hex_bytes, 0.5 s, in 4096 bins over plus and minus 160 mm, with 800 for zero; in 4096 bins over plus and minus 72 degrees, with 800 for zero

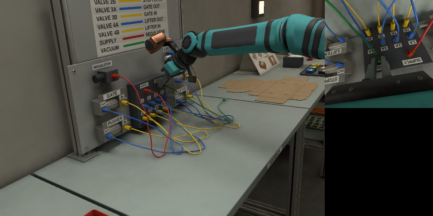R -21 292 1206, -59 69 43, -59 0 -81, 14. Camera 472, -2 31 95, 100 7 0

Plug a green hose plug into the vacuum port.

8038018057FF7FA802BD2
